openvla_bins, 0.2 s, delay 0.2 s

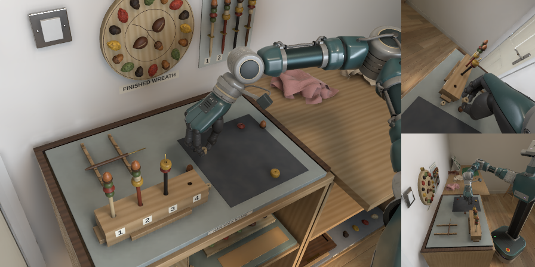R 7 35 929, -5 74 67, -85 32 -41, 6, tips 14 34 124, 25 57 126, 6 55 125, -10 42 57, -22 41 52. Base. Camera 785, 5 -74 -67

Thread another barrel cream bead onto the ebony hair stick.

111 119 99 128 128 128 0 128 128 128 128 128 128 128 128 128 128 128 128 128 128 128 128 128 128
